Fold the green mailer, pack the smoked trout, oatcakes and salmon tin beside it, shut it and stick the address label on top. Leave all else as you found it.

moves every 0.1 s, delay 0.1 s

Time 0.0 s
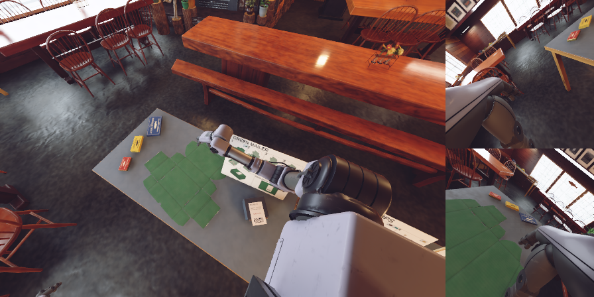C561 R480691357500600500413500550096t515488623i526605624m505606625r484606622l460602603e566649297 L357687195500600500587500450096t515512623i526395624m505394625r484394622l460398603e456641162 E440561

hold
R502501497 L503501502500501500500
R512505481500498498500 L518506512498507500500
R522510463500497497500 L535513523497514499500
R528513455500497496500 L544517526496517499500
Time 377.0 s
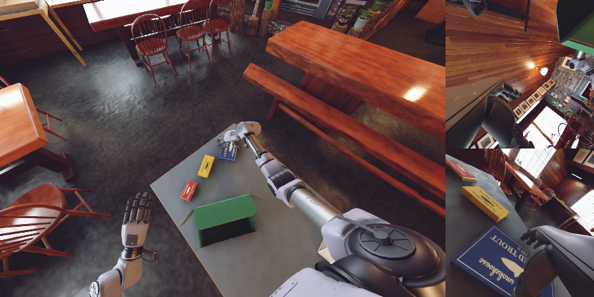C561 R514702367498600501402498521096t515477618i527616618m505617620r483617615l458612596e560637289 L432652273493528596469591471096t515512623i526396625m505394625r484394622l461399604e450645145 E468561

Ri499496503m500495503r500495503l501496503
Rt500503502i500497502m500496503r500496503l501496503
Rt500503502i500497502m500496502r500497502
Rt500504502i499494503m500495502r500495502l501496503
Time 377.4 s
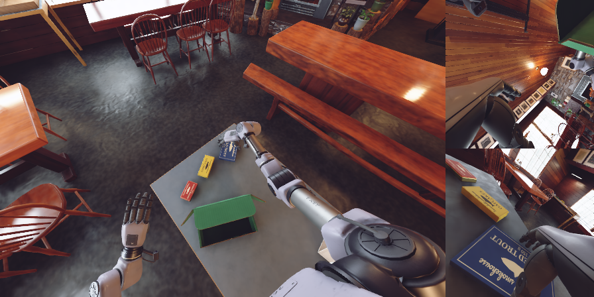C561 R514702367498600501402498521096t515481619i526610622m505610623r483610619l459606601e560637289 L432652273493528596469591471096t515512623i526396625m505394625r484394622l461399604e450645145 E468561

Rt500505503m500495501r501495501l501497502
Ri499495502m500495501l501497502
Rt500504502i500496501m500495500r500496501l501497502
Rt500501501i500496501m500495500r501494500
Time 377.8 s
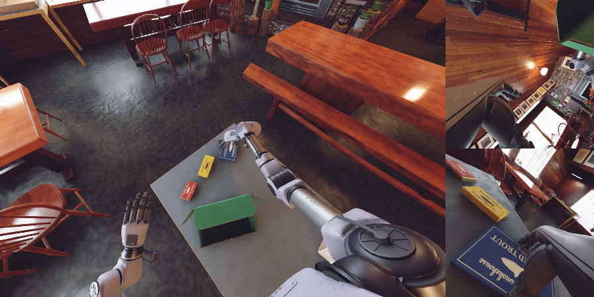C561 R514702367498600501402498521096t515485622i526605625m505604625r484605621l460601603e560637289 L432652273493528596469591471096t515512623i526396625m505394625r484394622l461399604e450645145 E468561

Ri499495500m500495500
Rm500495500r500495500l501497501
R500501500t500512504i500497501m500498500r500498500l501495502
Rt500530506i499490502m500495500r500496501
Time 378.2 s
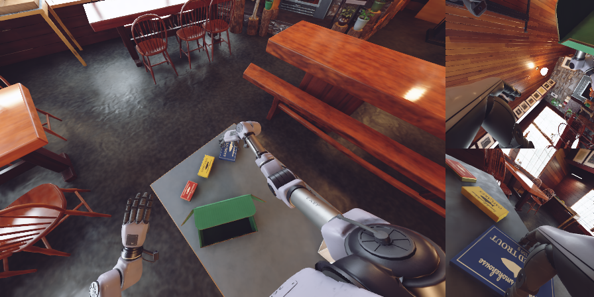C561 R514702367498600501402498521096t515484621i525599625m505599625r485599621l461599605e560637289 L432652273493528596469591471096t515512623i526396625m505394625r484394622l461399604e450645145 E468561

Rt501546505i499481503m500491500r500494501
Rt501549503i498476503m500487501r500493501l500499501
Rm500486500l500499501
R499500500r500492501
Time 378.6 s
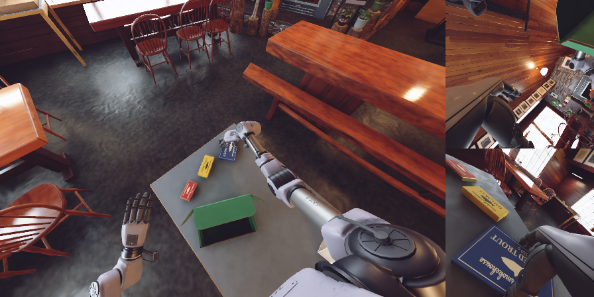C561 R514702367498600501402498521096t515489623i525600626m505600625r484600621l462595607e560637289 L432652273493528596469591471096t515512623i526396625m505394625r484394622l461399604e450645145 E468561

R499496500i498476502
R499491500
R500484501
R502480499500501501500
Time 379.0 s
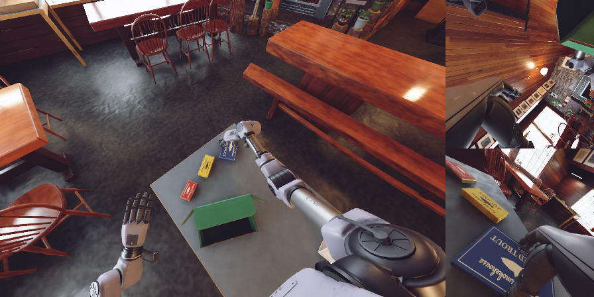C561 R514700367498600500402498521095t514489623i525600626m505600625r484600621l462594607e561637289 L432652273493528596469591471096t515512623i526396625m505394625r484394622l461399604e450645145 E468561

R510482489501508501500
R519488477501515501500t503546502i498476502
R524493470501518501500
R525492471502519501500
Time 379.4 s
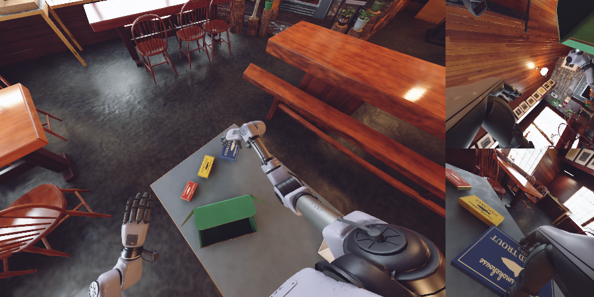C561 R518693363497600502405497532095t514489623i525600626m505600625r484600621l462594607e569643280 L432652273493528596469591471096t515512623i526396625m505394625r484394622l461399604e449645145 E468561

R525492473502518502500
R525493473501518502500
R525494473501518502500
R525494473501518502500
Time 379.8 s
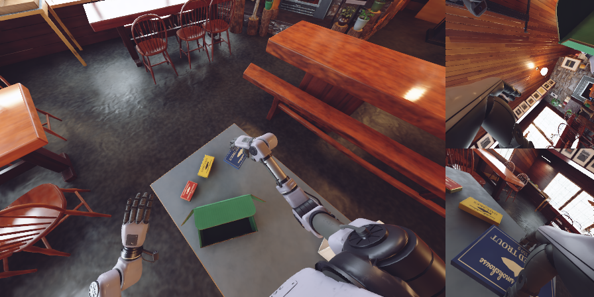C561 R529689350496600506418493557095t515489623i525600626m505600625r484600621l462594607e586649262 L432652273493528596469591471096t515512623i526396625m505394625r484394622l461399604e449645145 E468561

R525494473501518502500
R526495474501518501500t504545502i498476502r500491501
R525495474501517501500
R525495474502518502500
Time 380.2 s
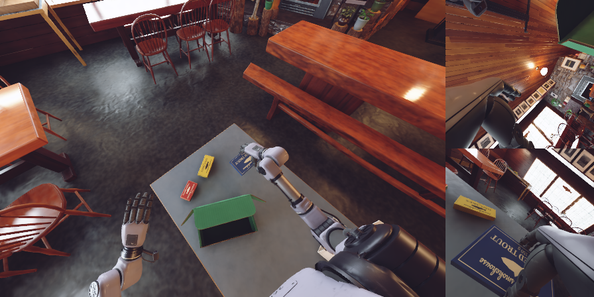C561 R540687338495599509437490577095t515489623i525600626m505600625r484600621l462594607e598648246 L432652273493528596469591471096t515512623i526396625m505394625r484394622l461399604e449645145 E468561

R525495474502518502500
R525496473501518502500
R525495473501518502500
R525495474501518502500
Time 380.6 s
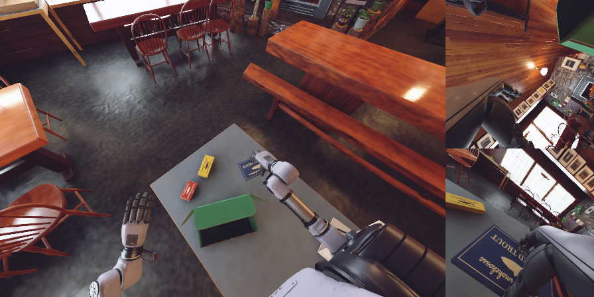C561 R552684327495599513461486591095t516489624i525600626m505600625r484600621l462594607e607644230 L432652273493528596469591471096t515512623i526396625m505394625r484394622l461399604e449645145 E468561

R525495473501518502500t501545502i498476502m500486500r500491501
R524495472501518502500
R524495471501518502500
R523495472500518502500
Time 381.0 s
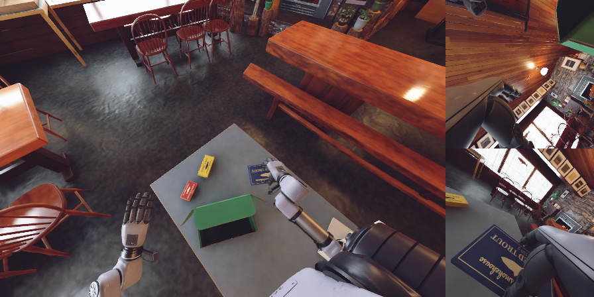C561 R563682315495599516488483598095t516489624i525600626m505600625r484600621l462594607e613638215 L432652273493528596469591471096t515512623i526396625m505394625r484394622l461399604e449645145 E468561

R523494471500518502500
R522493470501518502500
R522493469501518503500
R522493468500518503500t500544502i499476502r500491501
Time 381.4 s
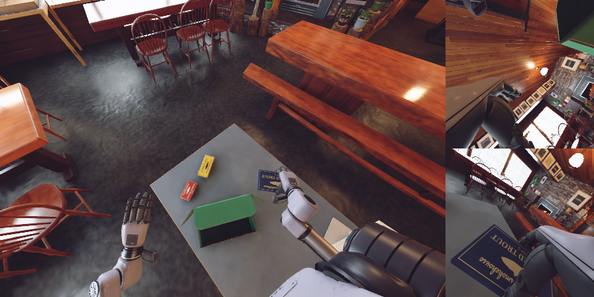C561 R571680304497598518512482598095t516489624i525600626m505600625r484600621l462594607e615630201 L432652273493528596469591471096t515512623i526396625m505394625r484394622l461399604e450645145 E468561

R520492468500518502500
R517491470500517502500
R510495481500510501500
R504498495
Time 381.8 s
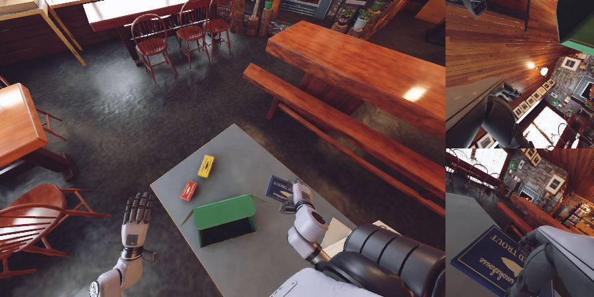C561 R581676288498598520543483589095t515489623i525599626m505600625r484600621l462594607e613621186 L432652273493528596469591471096t515512623i526396625m505394625r484394622l461399604e450645145 E468561

hold
hold
hold
hold
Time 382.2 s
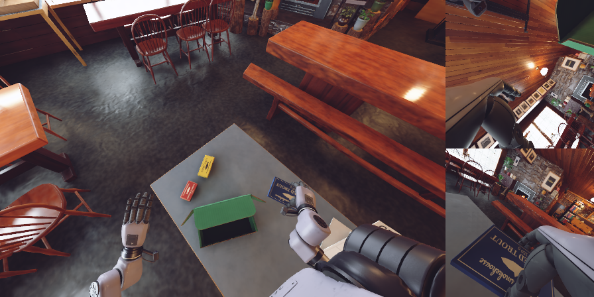C561 R583675287498598520545483588095t514489623i525599626m505600625r484600621l462594607e612620185 L432652273493528596469591471096t515512623i526396625m505394625r484394622l461399604e450645145 E468561

R500500500
R500500499t503544502i499477502r500491502
hold
hold
Ri499476502r500492501
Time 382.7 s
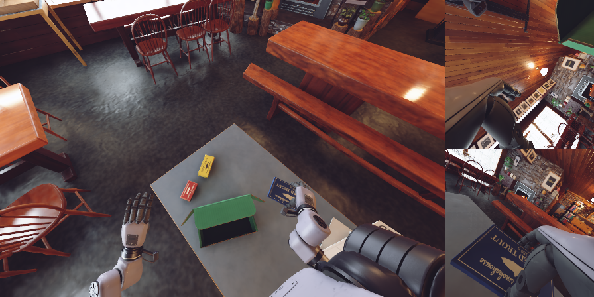C561 R582675286499598520545483588095t515489623i525599626m505600625r484600622l462594607e612620184 L432652273493528596469591471096t515512623i526396625m505394625r484394622l461399604e450645145 E468561

Ri499476502r499493501
R500500500
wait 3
B498500501
B491502507
